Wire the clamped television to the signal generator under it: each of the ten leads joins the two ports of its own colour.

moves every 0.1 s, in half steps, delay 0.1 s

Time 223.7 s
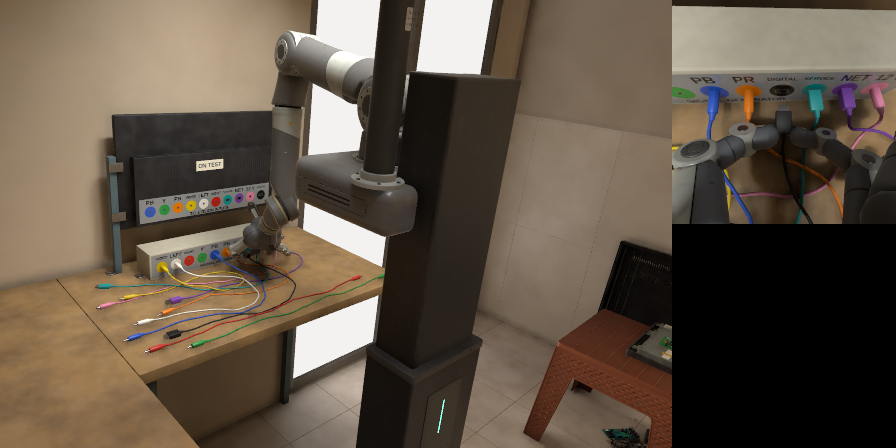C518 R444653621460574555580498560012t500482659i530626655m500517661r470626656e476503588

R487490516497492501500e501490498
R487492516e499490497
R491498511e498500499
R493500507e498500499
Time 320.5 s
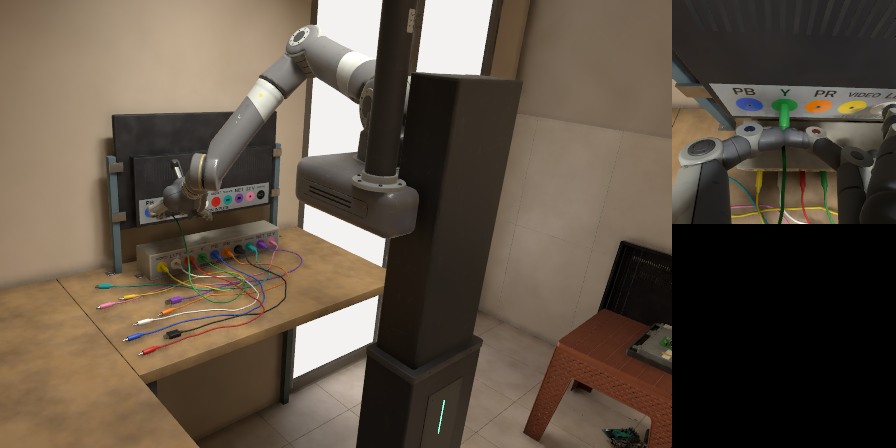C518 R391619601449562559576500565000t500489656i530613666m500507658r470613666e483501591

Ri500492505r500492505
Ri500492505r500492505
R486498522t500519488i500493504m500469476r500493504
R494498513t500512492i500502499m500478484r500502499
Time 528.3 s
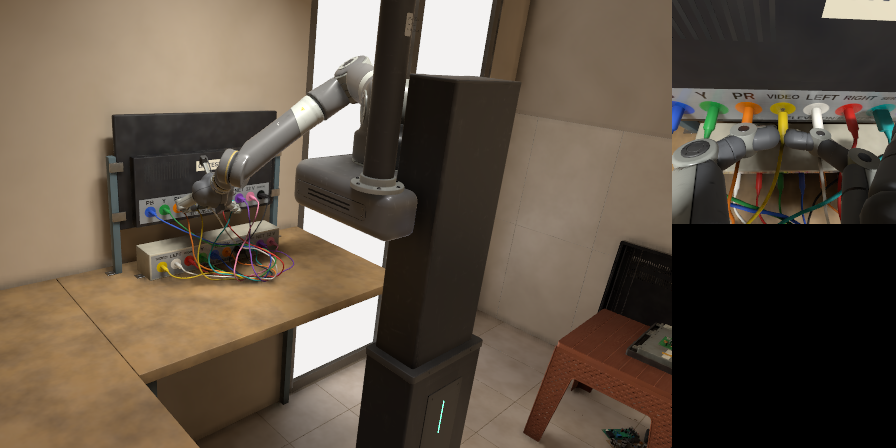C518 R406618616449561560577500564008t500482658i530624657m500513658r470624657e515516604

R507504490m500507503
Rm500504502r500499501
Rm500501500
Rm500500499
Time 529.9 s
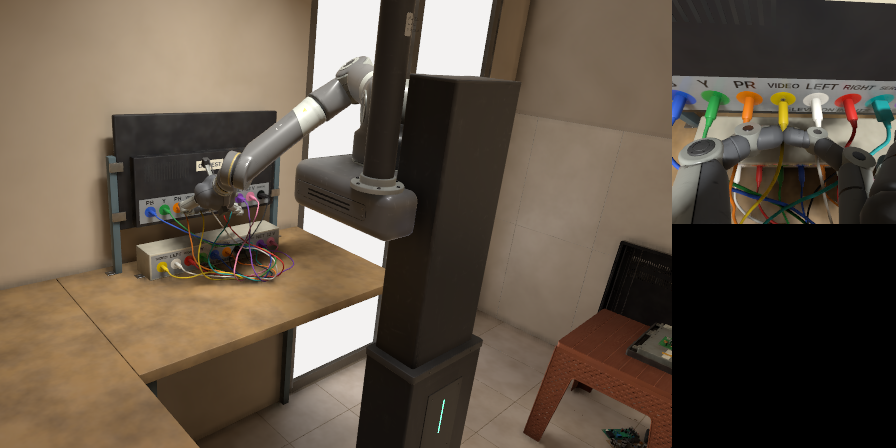C518 R408618614449562560576500565000t500487659i530625657m500508661r470625657e516516604

R479500525t500519486i500493506m500470476r500493506
R477498528t500521486i500493506m500468474r500493506
R476500530t500519487i500492506r500492506
R482500524i500492506m500469476r500492506
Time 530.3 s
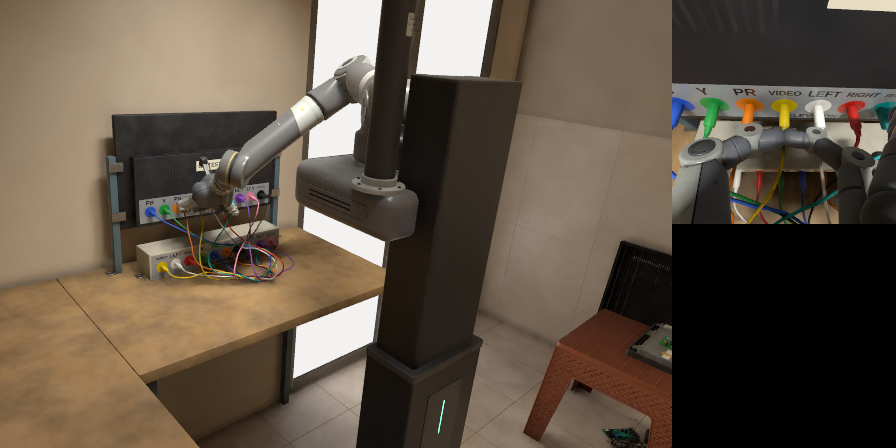C518 R406618616449562560576500565000t500490655i530618663m500507658r470618663e514516603

Ri500492506r500492506
Ri500492505r500492505
Ri500492505r500492505
Ri500492505r500492505
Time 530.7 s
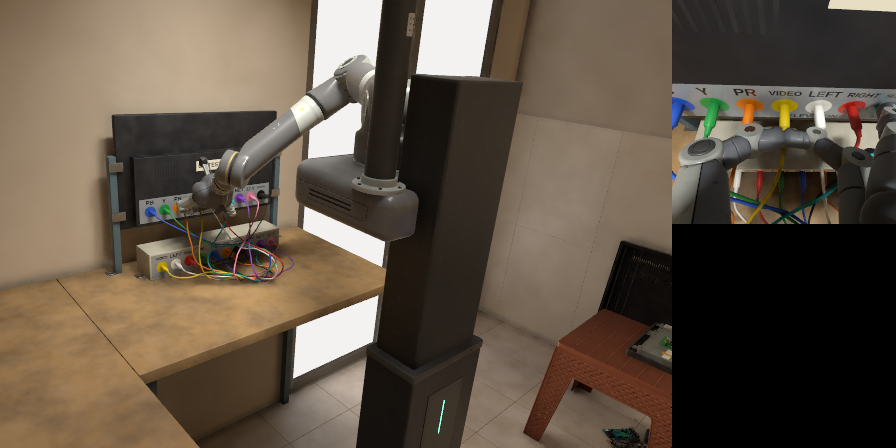C518 R406618616449562560576500565000t500490655i530608670m500507658r470609669e514516603

Ri500492504r500492505
Ri500494503r500492504
Rr500495503
Ri500496502r500496502
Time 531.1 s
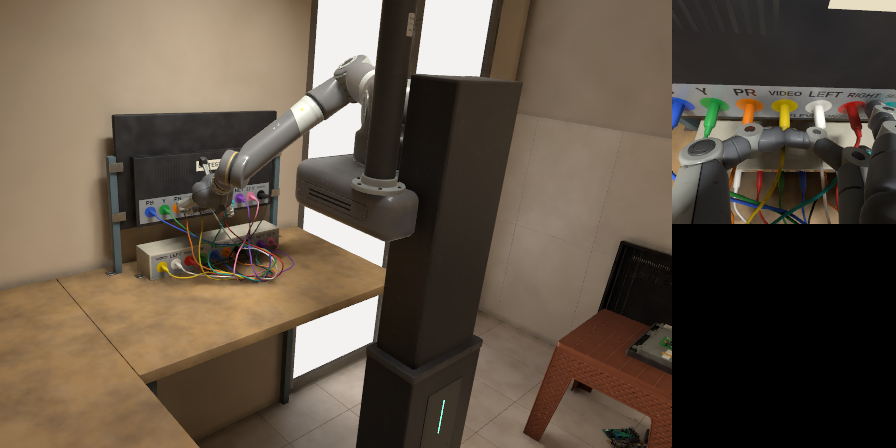C518 R406618616449562560576500565000t500490655i530599674m500507658r470602673e514516603

R485500523t500518489m500469477r500496502e502506501
R493500514t500509494i500504498m500481486r500503498
R502500504t500491501i500517490m500505498r500515491
R502502501t500478503i500523485m500524501r500522485
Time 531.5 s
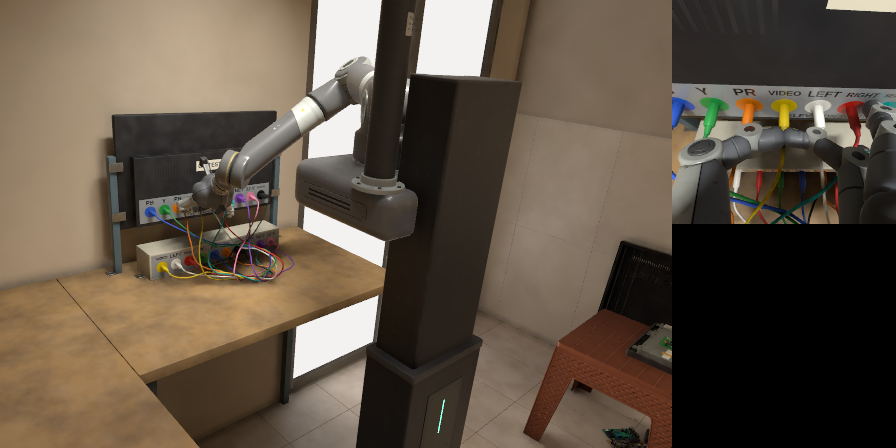C518 R406618616449562560576500565000t500489656i530599674m500507658r470602673e515517604

R502500501t500475504i500521485m500527502r500521484
R506494494t500473504i500514489m500530503r500514487
R510488480t500475503m500525502r500506494
R520488470t500480502m500518502r500505495
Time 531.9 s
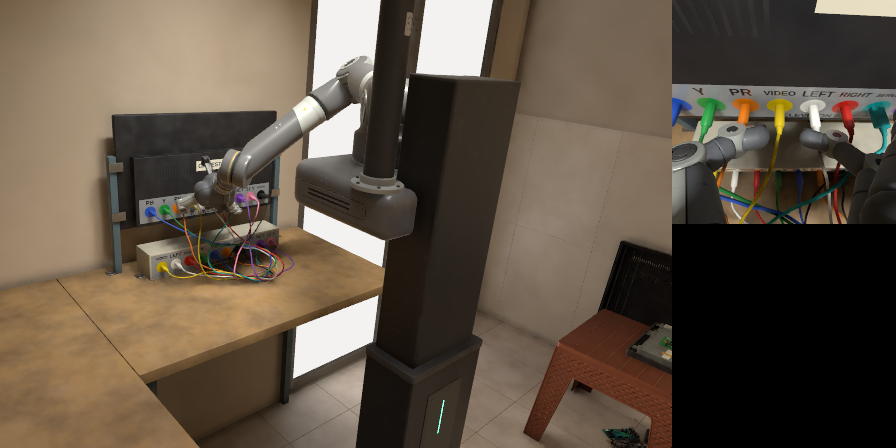C518 R408617615449561560576500565041t500468658i530623658m500531659r470622659e516516604

R529488466t500487501m500511501
R539482459t500499500m500496501r500505496
R548472455498500499500t500508499m500490500e535484501
R558458462497498498500t500511499
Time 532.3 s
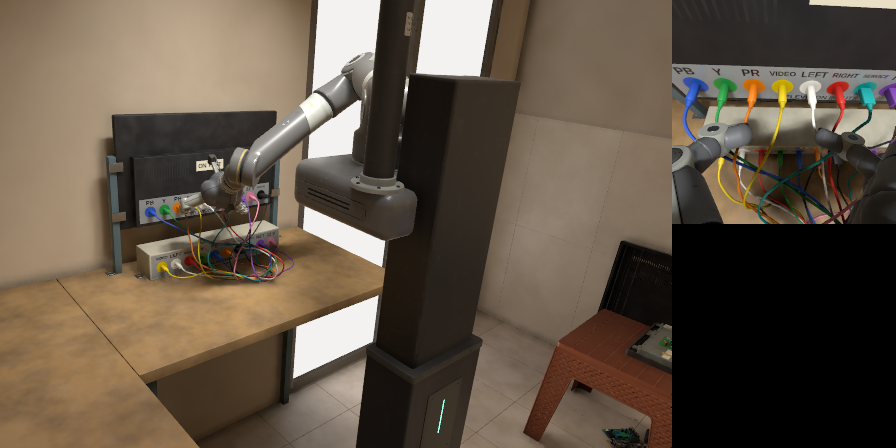C518 R415614606449562560576500565064t500454659i530625657m500542660r470623658e519513604

R570448474496498495500m500494500r500500499
R575448484494498494500m500497500
R571454494493498493500
R561464506493496493500t500501500r500501500e566430476
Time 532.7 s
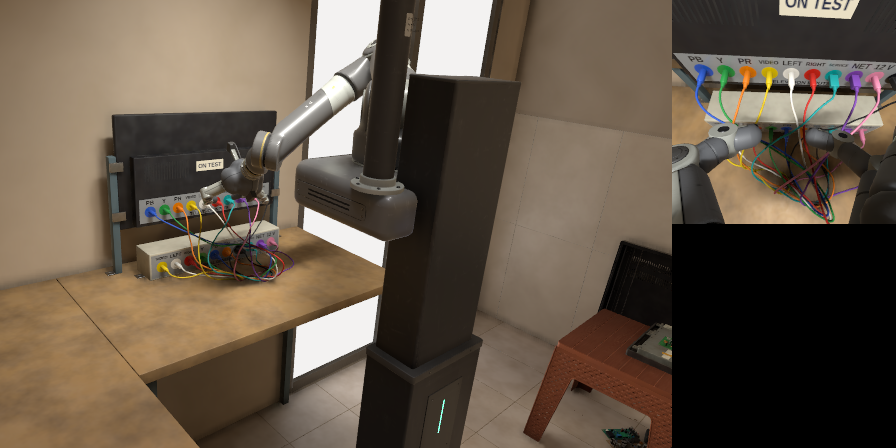C518 R430603601450566557575500566046t500464658i530625657m500534660r470624657e532501602

R550476516493496493500e560444477
R527486513e534468484
Re509488494
hold
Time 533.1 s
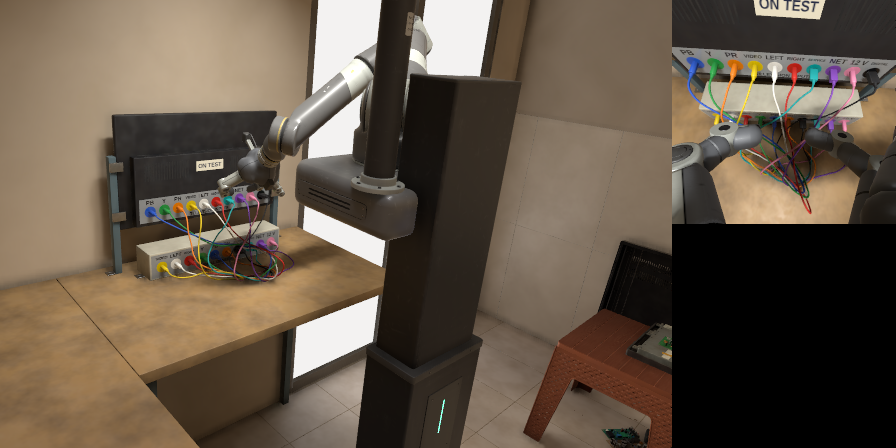C518 R439598603452570553574500568045t500465658i530625657m500533660r470625657e544490598

hold
R502500501
hold
hold
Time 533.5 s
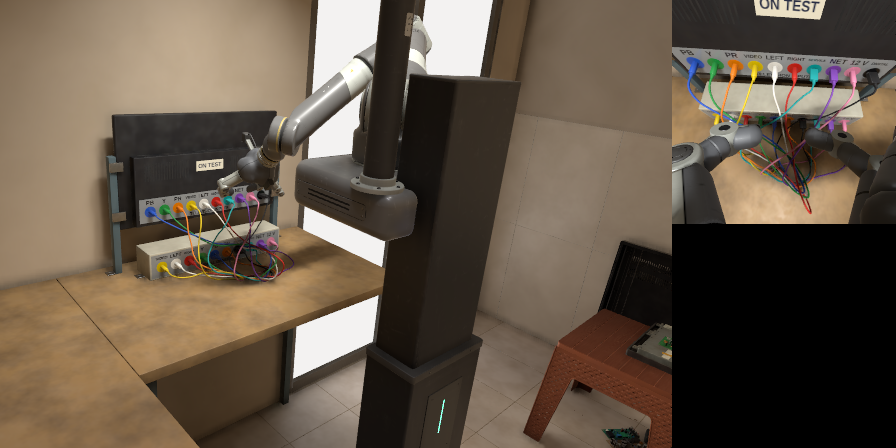C518 R439598603452570553574499567045t500465658i530625657m500533660r470625657e543489598

hold
hold
hold
hold
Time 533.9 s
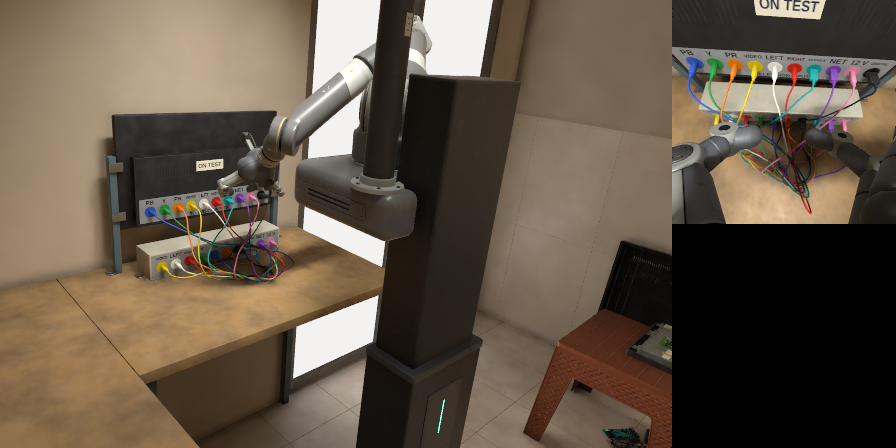C518 R439598603452570553574499567045t500465658i530625657m500533660r470625657e543489598

hold
hold
hold
hold
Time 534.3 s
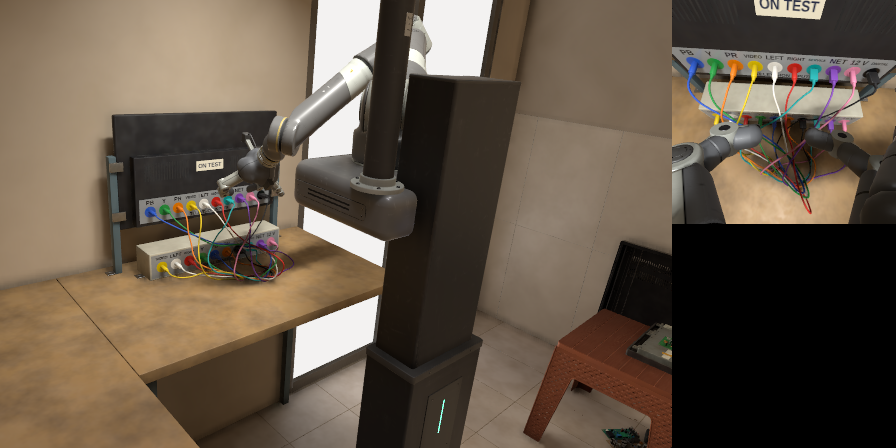C518 R439598603452570553574499567045t500465658i530625657m500533660r470625657e543489598

done
